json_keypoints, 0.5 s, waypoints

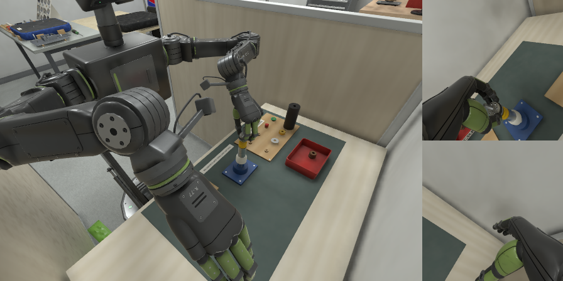R 653 -245 310, 0 0 -100, 100 0 0, 96, tips 15 -12 123, 21 106 124, 4 106 125, -13 107 122, -28 104 102. L 479 111 189, 2 -1 -100, -94 33 -2, 21, tips 15 -29 124, 24 -63 125, 6 -66 125, -10 -42 57, -22 -41 52. Base. Camera 739 -344 645, -49 55 -68, 77 64 -3
{"right": {"points": [653.4, -244.7, 430.2, 595.1, -244.7, 310.3, 711.1, -244.7, 310.0], "thumb": [14.9, -12.0, 123.1], "index": [21.1, 105.7, 124.2], "middle": [3.9, 106.3, 125.3], "ring": [-12.6, 106.7, 121.6], "little": [-28.2, 104.4, 102.2]}, "left": {"points": [476.2, 112.4, 308.8, 459.5, 117.8, 188.4, 497.9, 104.1, 189.4], "thumb": [15.0, -28.9, 124.0], "index": [24.2, -63.3, 124.8], "middle": [6.2, -66.1, 124.6], "ring": [-10.3, -42.4, 56.9], "little": [-21.9, -41.4, 51.7]}, "base": [0.0, 0.0, 0.000]}

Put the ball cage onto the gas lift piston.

{"right": {"points": [653.6, -244.9, 430.0, 595.4, -244.9, 310.1, 711.4, -244.9, 309.8]}, "left": {"points": [476.6, 112.6, 310.9, 456.3, 119.2, 190.4, 501.8, 103.1, 191.5], "thumb": [15.3, -24.1, 124.3], "index": [24.6, -68.3, 125.0], "middle": [6.3, -71.3, 125.1], "ring": [-10.4, -42.6, 56.7], "little": [-22.0, -41.4, 52.4]}, "base": [0.2, 0.0, 0.000]}
